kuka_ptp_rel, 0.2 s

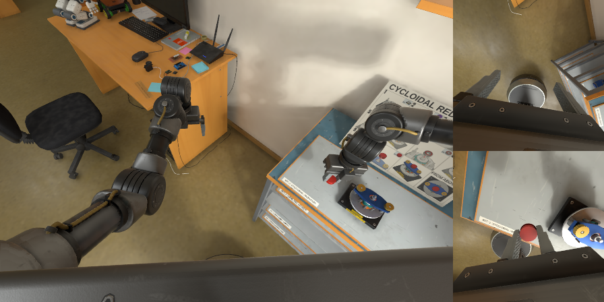R joints 68 57 -97 105 -68 -18 144, 424 -392 105, 0 0 -100, -15 -99 0, 32. L joints 38 -9 -12 68 3 -107 12, 621 121 148, 0 0 -100, 0 -100 0, 110. Torso joints 825. Base. Camera 121 -4 768, 55 -3 -83, -5 -100 0

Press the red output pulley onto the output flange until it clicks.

R: PTP_REL {A1 0.27, A2 8.22, A3 0.75, A4 3.41, A5 0.51, A6 1.21, A7 -7.44}
R: GRIP(22.5)
L: PTP_REL {A1 -0.03, A2 -0.02, A3 -0.13, A4 0.13, A5 0.02, A6 -0.09, A7 0.09}
